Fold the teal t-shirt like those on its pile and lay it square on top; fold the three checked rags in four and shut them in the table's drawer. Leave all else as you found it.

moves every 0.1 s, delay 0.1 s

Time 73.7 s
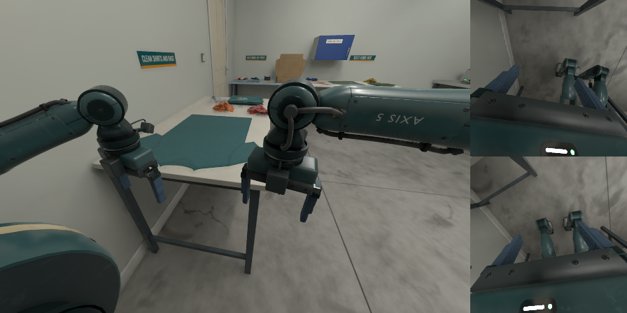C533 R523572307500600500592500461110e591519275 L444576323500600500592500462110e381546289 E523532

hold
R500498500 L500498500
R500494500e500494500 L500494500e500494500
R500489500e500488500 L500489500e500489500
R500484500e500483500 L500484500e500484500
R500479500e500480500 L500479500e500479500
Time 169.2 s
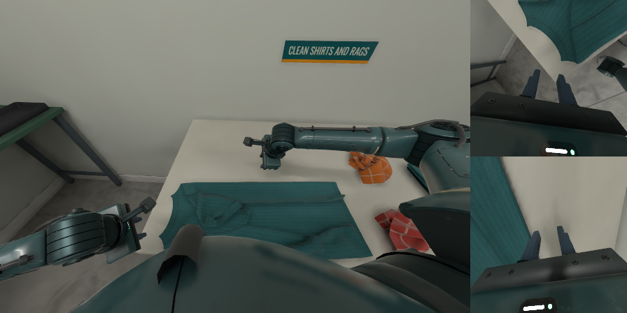C546 R531620356493590542501458591034e604556307 L434619292488591539545540420034e373567237 E486546

R472489497495515503500 L505494500496492495500
R473489497494514503500e474498516 L505494500496492494500
R472490497494514503500 L505495500497492494500
R472491496495514503500 L505495499497492495500
R472492496495514503500 L505495499496492495500
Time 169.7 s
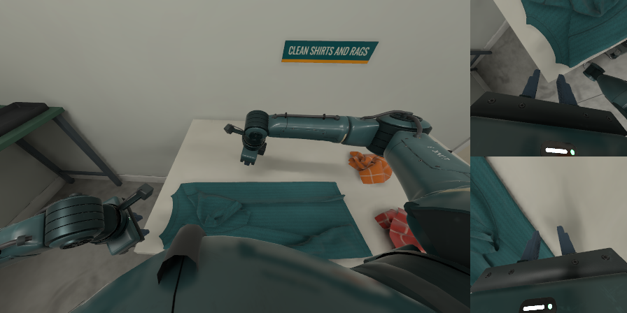C546 R516614354498594534527468591034e589557317 L437616292492595531560529426034e374567240 E486546

R473492496495515503500 L505494500496492494500
R472493495495515503503 L505495500496492494500
R472495494495514503500 L505496499496492494500
R472496495495514503500 L505496499497492495500
R473497495495514503500 L505496499497491496500
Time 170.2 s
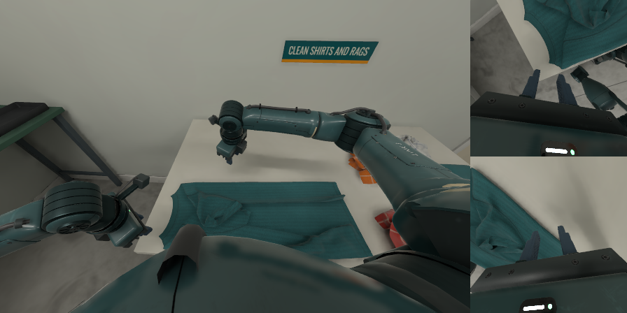C546 R500610351501597524555479581037e574558322 L440613292499597523574516435034e375567242 E486546

R473497495495515502500 L505496499496490497500
R473497494496515502500 L504496500496490498500
R473497494497515502500e471498502 L504496500497489498500
R473498494497515502500 L503496499497489499500
R473498494497515502500 L504496499496489499500
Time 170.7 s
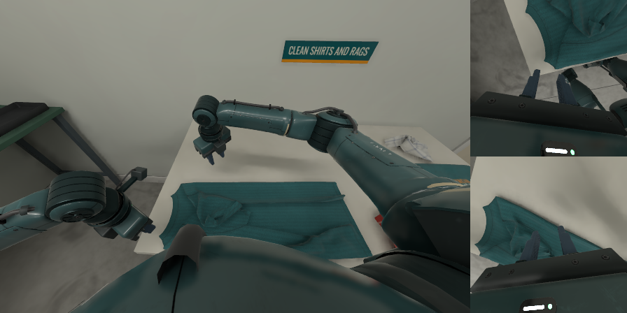C546 R487609349503599517574487566037e558559324 L442611291500598517585509448034e377568246 E486546

R473498493497515502500 L504497499496489499500
R473498493497515502500 L504497499497488499500
R472498492497515502500 L504497499497488499500
R473499492497515502500 L504497499496489499500
R473499492497515502500 L504497499496489499500
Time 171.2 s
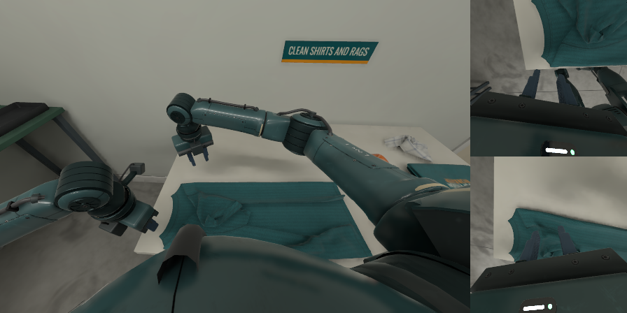C546 R472608345503599510590493543037e543560323 L444609291499599511594505467034e379570251 E486546

R473499492497515502500 L504497499497489499500e502494509
R473498491497515502500 L504498499497489499500e501489510
R474499491497515502500 L504498499496489499500e501493508
R475499492497514502500 L504498499496489499500e503498507
R477500492497513502500 L503498499497490499500e503496506
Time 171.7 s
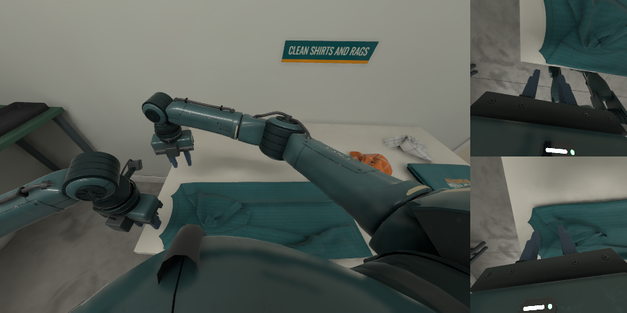C546 R456607340502600503599498514037e528559318 L446608290499600503599501489034e381568255 E486546

R481499493498510502500 L503499499498492500500e499493505
R486500495499507501500 L502499499498495500500
R493500498499504500500 L501500500499497500500
hold
hold
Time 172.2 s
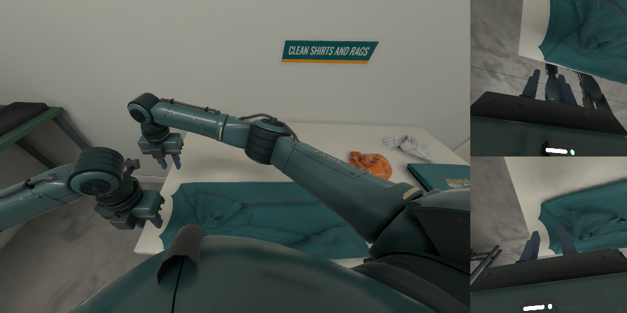C546 R449607338501600500600499499037e520558315 L447607290499600500600501500034e381566258 E486546

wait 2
R500501500
R500504500e501503501 L500504499e499502500
R500511500e501510501 L500511499e499509500
R500519500e501518501 L500519500e500518500
R500525500e501523500 L500525501e500523499
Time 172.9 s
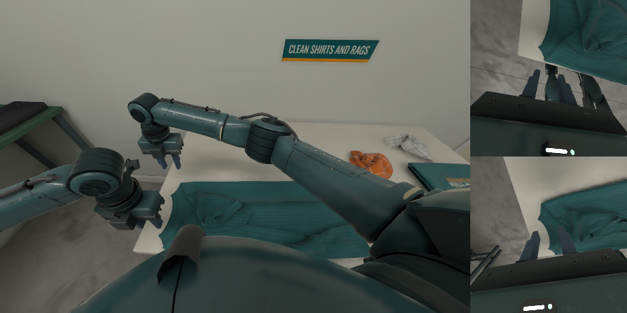C546 R449607338500600500600500500037e520558315 L447607290499600500600501500034e381565258 E486546

R500528500e501525500 L500528500e500525498
R500526500e500524500 L501526500e500524499
R500523500e500523500 L500523500e500522500
R500520500e500522500 L500521500e500521500
R499520500e500521500 L500520500e500521500
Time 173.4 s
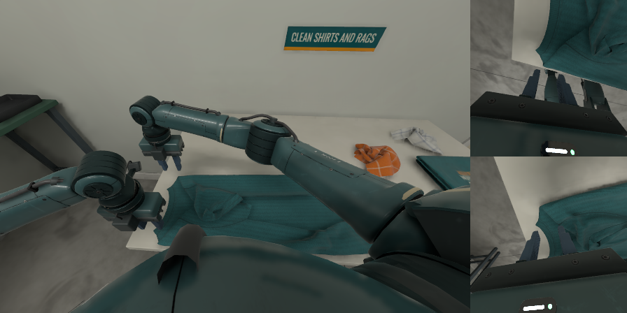C546 R449609338500600500600500500037e520559315 L447609290500600500600500500034e381566257 E486546

R499520500e500521500 L500520500e500521500
R500518500e501520501 L500517500e500520501
R500510500e501514501 L500510500e500514501
R500503500
hold
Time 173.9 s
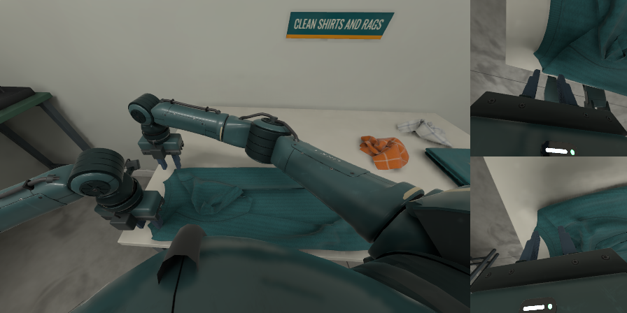C546 R449607338500600500600500500037e520558315 L447607290500600500600500500034e381565258 E486546

hold
hold
hold
R501503500 L500503501500500499503
R501507501 L501507501500500499504
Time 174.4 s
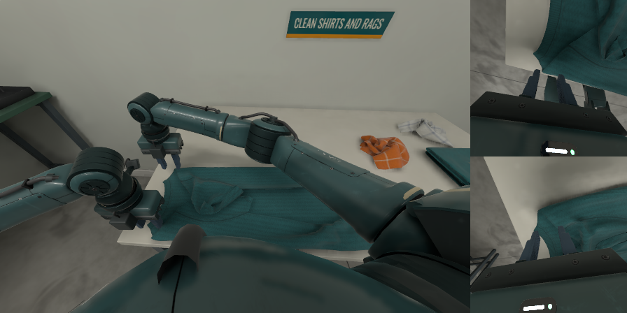C546 R449607338500600500600500500037e520558315 L447607290500600500600500500034e381565258 E486546

R502511502501500499500 L502511502500500499500
R502513502501500498503 L502513502500500498500
R502515502 L502515503500500498500
R502516502500501499500 L502516503500500498503
R502515502500501498500 L502515503500501498500
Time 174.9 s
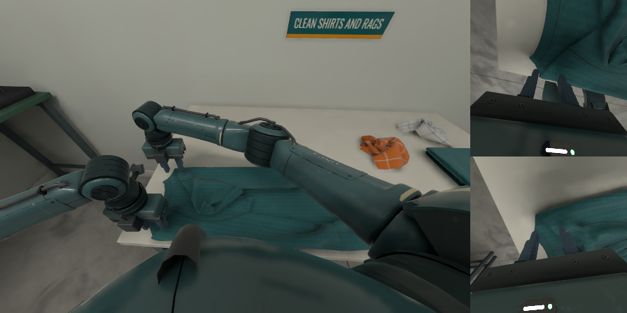C546 R450613339502600500600498500040e519560314 L448614291502600500600498500041e381568256 E486546

R502514502500500498500 L502514503500500498500
R502511501 L501511502500500498500
R502508501500500499503 L502508501
R501504501 L501504501
hold
